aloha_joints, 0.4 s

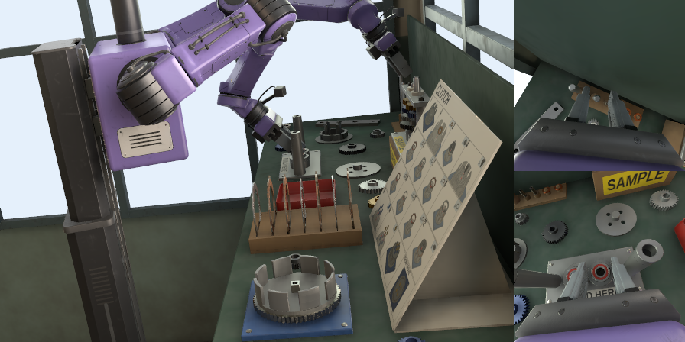R joints 116 -7 61 114 40 97 110, 408 41 874, 66 -17 -73, -26 -97 0, 44. L joints 114 18 46 52 101 58 12, 765 220 994, 53 0 -85, 0 -100 0, 35. Torso joints 705. Base. Camera 85 -1526 1341, 13 94 -30, 98 -17 -13
[1.991, 0.312, 0.796, 0.905, 1.769, 1.009, 0.202, 0.37, 2.020, -0.126, 1.056, 1.992, 0.697, 1.692, 1.920, 0.46, 0.705, 0.000, 0.000, 0.000]

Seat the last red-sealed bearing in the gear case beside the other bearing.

[1.993, 0.314, 0.796, 0.907, 1.769, 1.009, 0.201, 0.37, 1.935, 0.069, 1.157, 1.942, 0.936, 1.553, 1.698, 0.46, 0.704, 0.000, 0.000, 0.000]
